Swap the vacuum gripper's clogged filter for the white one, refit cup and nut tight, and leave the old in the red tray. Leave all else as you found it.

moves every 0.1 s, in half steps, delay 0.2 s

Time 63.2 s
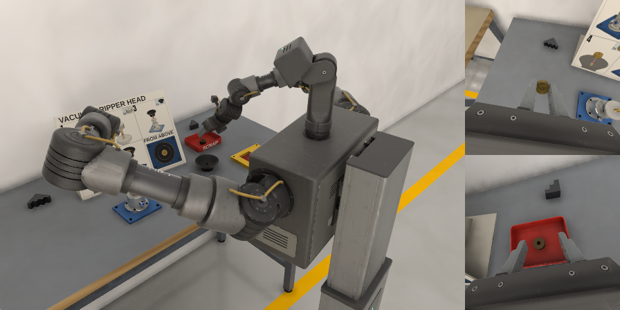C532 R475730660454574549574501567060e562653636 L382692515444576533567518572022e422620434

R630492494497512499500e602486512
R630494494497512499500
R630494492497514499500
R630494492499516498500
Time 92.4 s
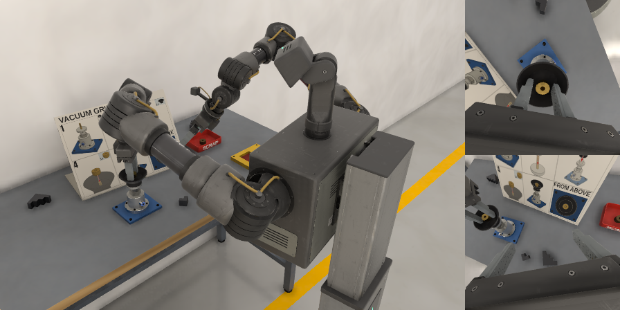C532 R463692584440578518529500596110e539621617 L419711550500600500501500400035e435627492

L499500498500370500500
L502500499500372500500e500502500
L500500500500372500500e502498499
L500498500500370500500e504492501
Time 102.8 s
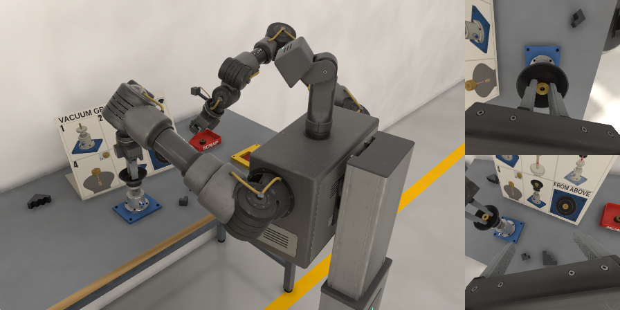C532 R463692584440578518529500596110e539621617 L420711550500600500543500410022e438622492

L498500501501630502500e500502500
L498500501501628502500
L498500501500630500500e503498501
L498500501500628500500e500500500
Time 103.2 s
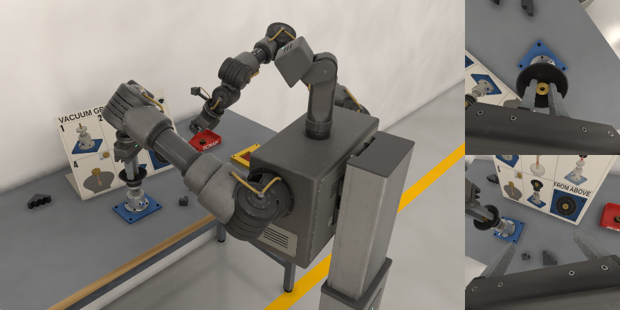C532 R463692584440578518529500596110e539621617 L420711550500600500461500408022e438622492

L498500501500628500500e497502499
L498500501500630500500e500500500
L498500501500628500500e500500500
L498500501500628500500e499502498
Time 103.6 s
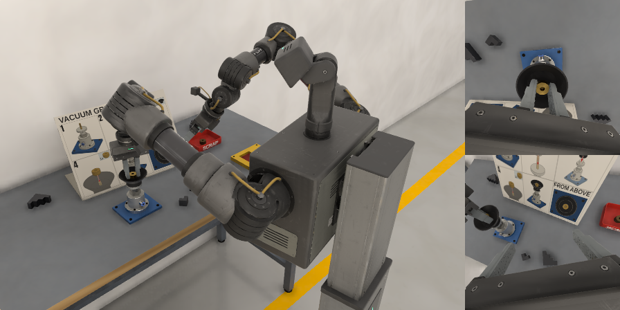C532 R463692584440578518529500596110e539621617 L420711550500600500405500468022e438622492

L498500501500628500500e500500500
L500500500500628500500e500500500
L501500502500628500500
L500500500500622500500
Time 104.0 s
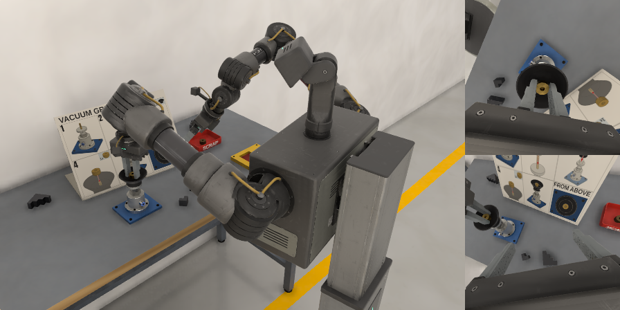C532 R463692584440578518529500596110e539621617 L419711550500600500413500549022e438622492

L500500500500594500500
L500500500500560500515
L500498500500528500509
hold
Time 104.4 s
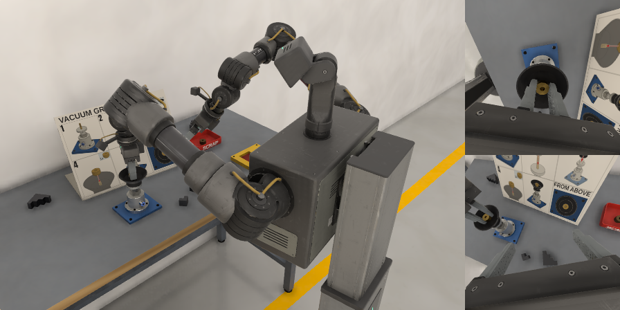C532 R463692584440578518529500596110e539621617 L419711550500600500471500596022e440620493

hold
L500500500500492500503
L500500500500452500500
L500500500500408500500
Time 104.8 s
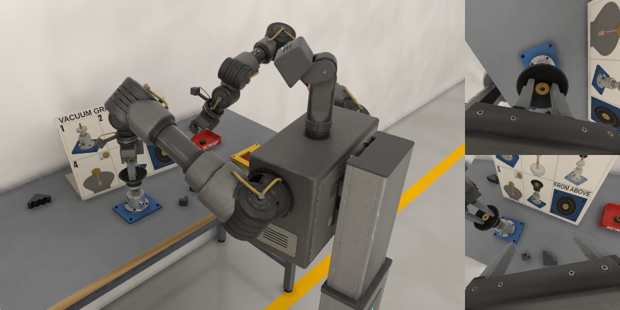C532 R463692584440578518529500596110e539621617 L419711550500600500483500599031e440619493

L500500500500378500500
L500500500500372500500
L500500500500370500500
L502500499500372500500
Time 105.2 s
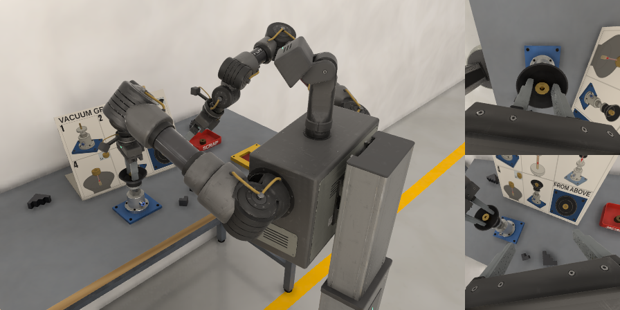C532 R463692584440578518529500596110e539621617 L419711550500600500440500580035e438622492

L502500499500370500500e489520497
L500500500500372500500e493514498
L499500498500370500500e498504501
L500500500500372500500e502498499
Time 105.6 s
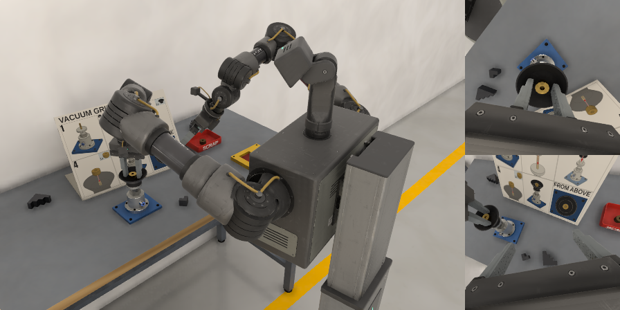C532 R463692584440578518529500596110e539621617 L419711550500600500400500509035e435627492

L500500500500372500500e502496499
L500500500500372500500e501498502
L500500500500370500500e500500500
L500500500500370500500e500500500
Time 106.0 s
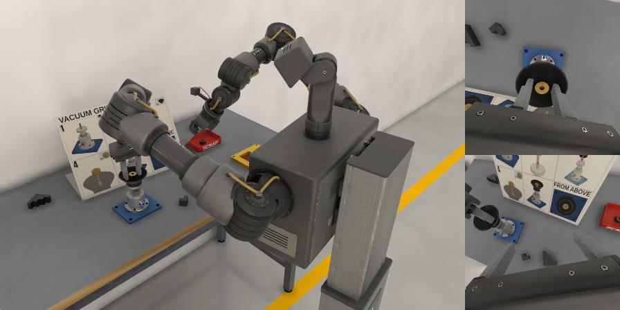C532 R463692584440578518529500596110e539621617 L419711550500600500427500432035e435627492

L502500499500370500500e500500500
L502498499500372500500e500500500
L500498500500370500500e500500500
L500500500500372500500e501500502
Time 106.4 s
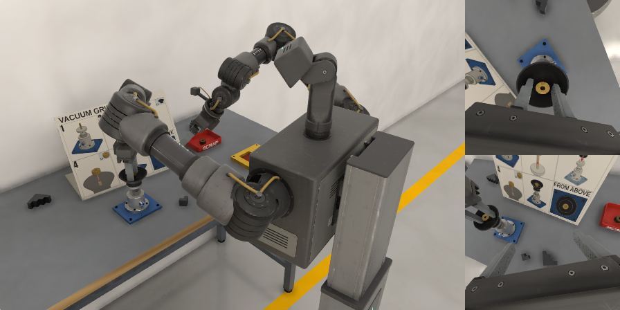C532 R463692584440578518529500596110e539621617 L419711550500600500502500400035e435627492

L500500500500370500500e501500502
L500500500500372500500e500502500
L500500500500372500500e500502500
L500500500500372500500e500500500
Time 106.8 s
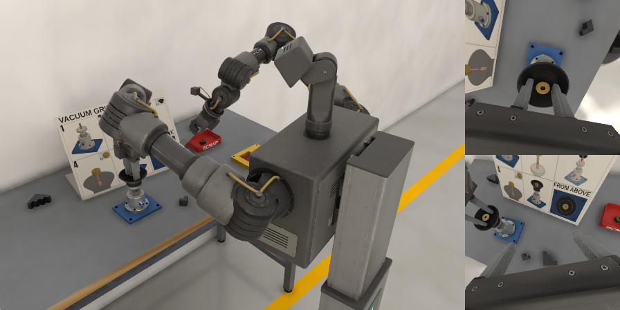C532 R463692584440578518529500596110e539621617 L419711550500600500576500435035e435627492

L502500499500372500500e500500500
L502500499500372500500e502496499
L500500500500372500500e501498497
L500498500500378500500
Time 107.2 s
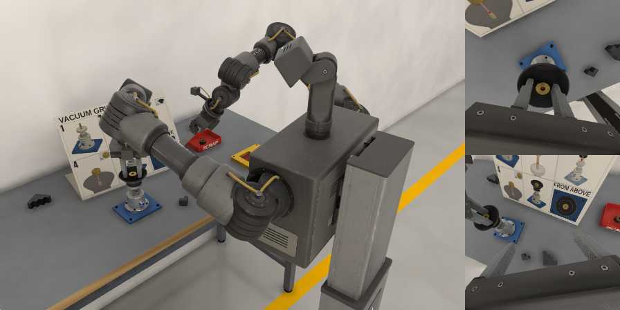C532 R463692584440578518529500596110e539621617 L419711550500600500599500512035e435627492

L500500500502404499500e495508497
L499500498502438499500
L499500498500472500500
hold
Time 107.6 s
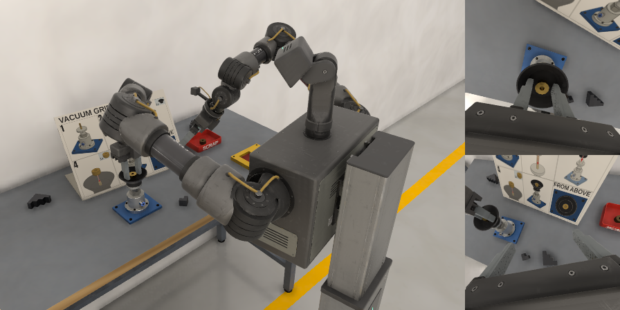C532 R463692584440578518529500596110e539621617 L420711550500600500563500578035e435628492

hold
L500500500500502500478
L500500500
hold
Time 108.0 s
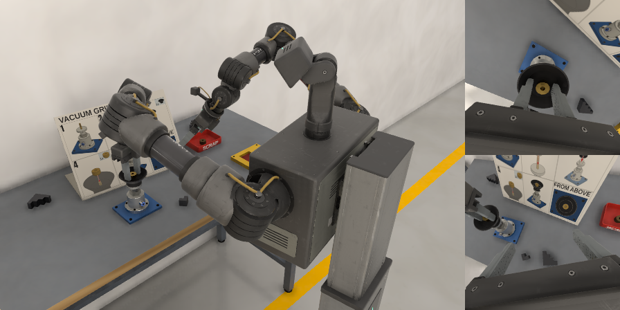C532 R463692584440578518529500596110e539621617 L419711550500600500552500585035e435628492

hold
hold
hold
hold
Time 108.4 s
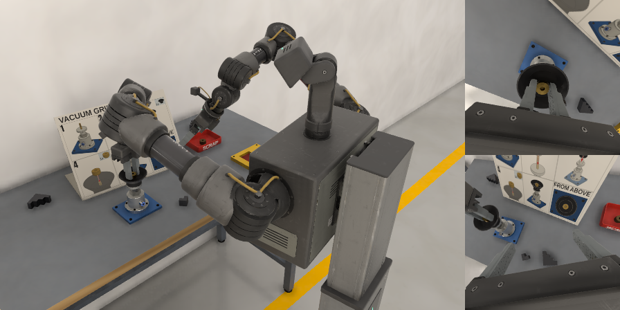C532 R463692584440578518529500596110e539621617 L419711550500600500553500585022e435628492

hold
L500498500500546500500
L500500500500592500500
L500500500500624500500
L500500500500628500500e515470501
L499500498500630500500
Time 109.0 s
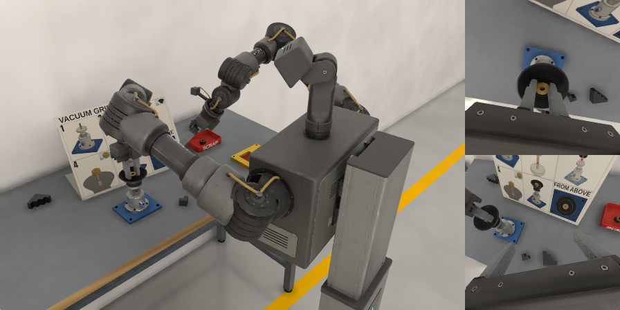C532 R463692584440578518529500596110e539621617 L419711550500600500580500560022e435627492

L499500498500628500500e511478501
L499500498500628500500e502494499
L499500498500628500500e498502501
L499500498500630500500e500500500
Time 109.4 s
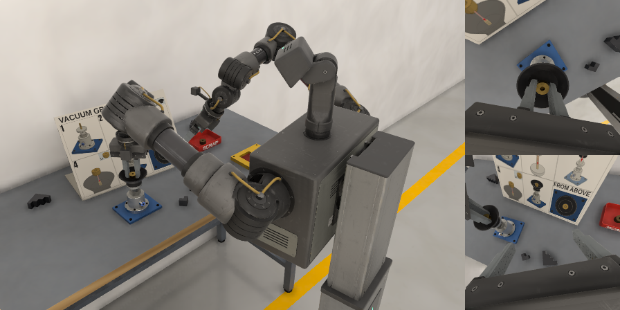C532 R463692584440578518529500596110e539621617 L420711550500600500598500481022e438622492

L499500498500630500500e500500500
L497500499500628500500e500502500
L497500499500628500500e498504501
L498500501500628500500e500502500
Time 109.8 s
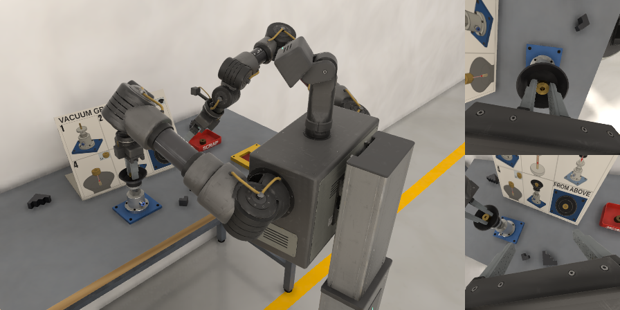C532 R463692584440578518529500596110e539621617 L420711550500600500552500414022e438622492

L498500501501628502500e500500500
L498500501501630502500e500500500
L498500501500630500500
L498500501500628500500e502496499
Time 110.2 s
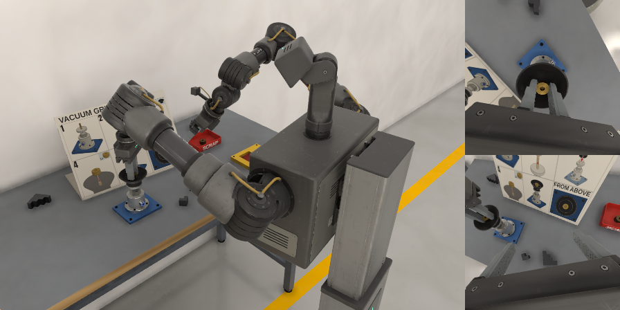C532 R463692583440578518529500596110e539621617 L420711550500600500471500404022e438623492

L498500501500628500500e499500498
L498498501500628500500e497504497
L498498501500628500500e499500498
L498500501500628500500e499500498
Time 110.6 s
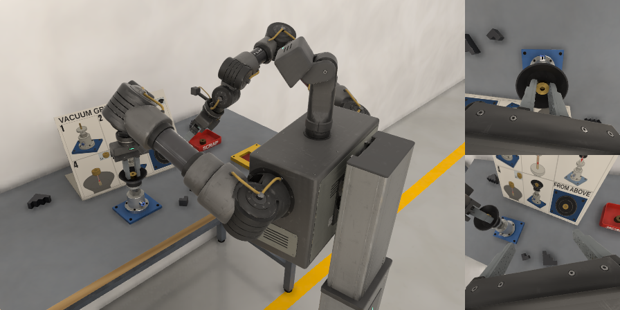C532 R463692584440578518529500596110e539621617 L420711550500600500409500458022e438622492

L498500501500628500500e499500498
L500500500500630500500e499500498
L500500500500630500500e499498498
L500500500500630500500e500498500
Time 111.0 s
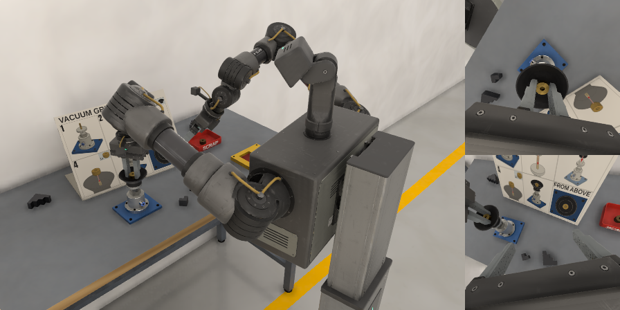C532 R463692584440578518529500596110e539621617 L419711550500600500408500538022e438622492

L500500500500624500500
L500500500500596500500
L500498500500558500515
L500498500500528500509
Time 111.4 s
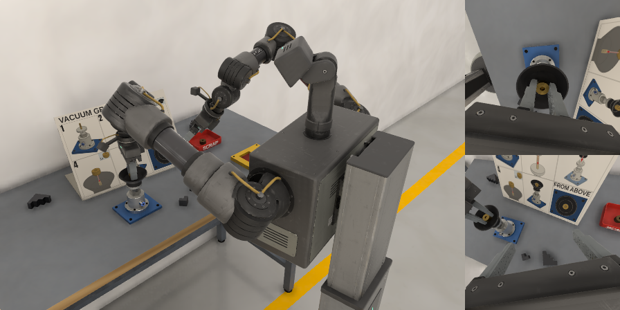C532 R463692584440578518529500596110e539621617 L419711550500600500465500594022e438622492

hold
hold
L502500499500492500504
L500500500500452500500
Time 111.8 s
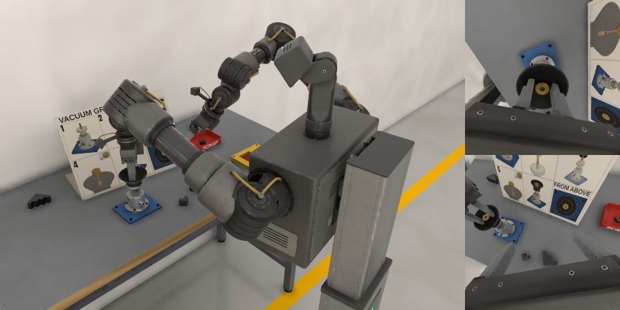C532 R463692584440578518529500596110e539621617 L419711550500600500483500599031e439620493

L500500500500408500500
L500500500500378500500
L500500500500372500500
L500500500500372500500
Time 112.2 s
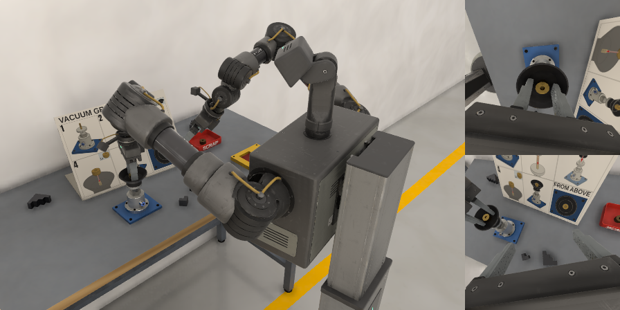C532 R463692584440578518529500596110e539621617 L419711550500600500448500585035e438622492

L500500500500370500500e489524497
L500500500500370500500e493514498
L499500498500372500500e497504499
L500500500500372500500e502496499
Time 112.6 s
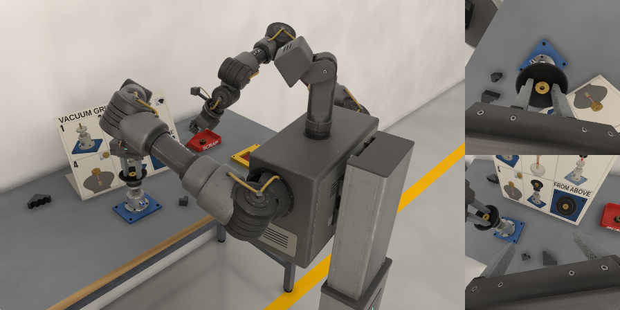C532 R463692584440578518529500596110e539621617 L419711550500600500402500519035e435627492

L500500500500372500500e502498499
L500500500500372500500e500500500
L500500500500372500500e499500498
L500500500500370500500e500500500
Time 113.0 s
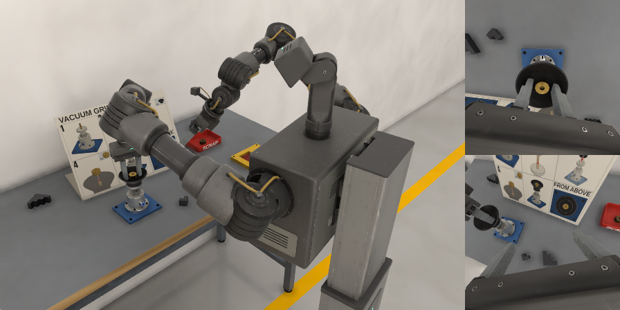C532 R463692584440578518529500596110e539621617 L419711550500600500420500440035e435627492

L502500499500372500500e500500500
L502498499500370500500e500498500
L500500500500370500500e500500500
L500500500500372500500e500500500
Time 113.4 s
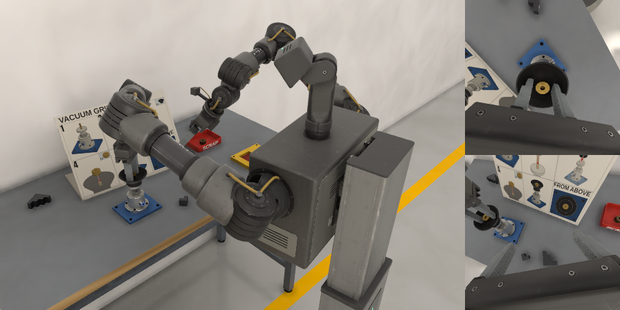C532 R463692584440578518529500596110e539621617 L419711550500600500491500400035e435627492

L500500500500376500500e501500502
L500498500500394500500
L500500500500420500500e498504501
L502500499500454500500
